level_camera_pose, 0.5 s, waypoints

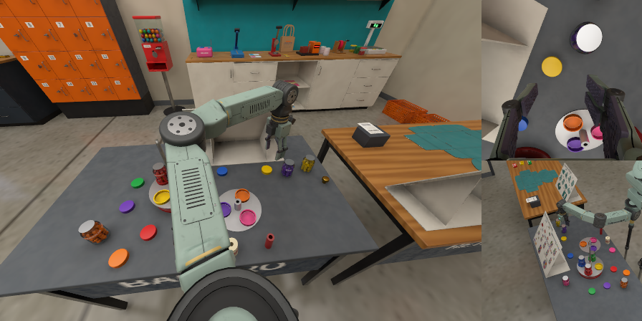R 144 442 546, 0 100 0, 55 0 -84, 69. Base. Camera 1354, 0 68 74, 100 0 0
R536611386500600500555500416069 B500500500

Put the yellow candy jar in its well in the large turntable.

R569613391508599507563500422069
